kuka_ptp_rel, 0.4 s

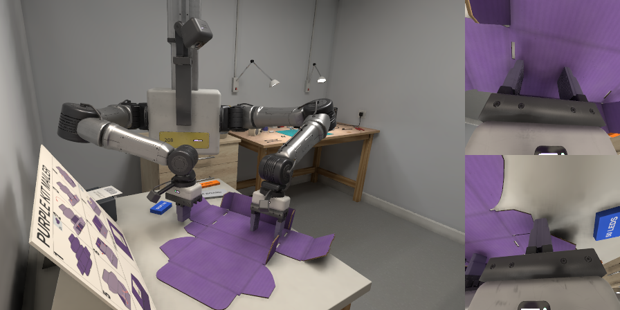R joints 97 11 -106 92 -83 75 -65, 503 30 28, 0 0 -100, -58 -81 0, 0. L joints 106 46 -123 99 96 -56 14, 569 264 18, 17 -12 -98, -58 -82 0, 61. Torso joints 396. Base. Camera 1232 89 437, -95 10 -29, 9 99 4

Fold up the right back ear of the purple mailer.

R: PTP_REL {A1 -0.65, A2 -0.24, A3 -0.34, A4 -0.31, A5 -0.57, A6 -0.45, A7 0.06}
R: GRIP(0.1)
L: GRIP(61.9)
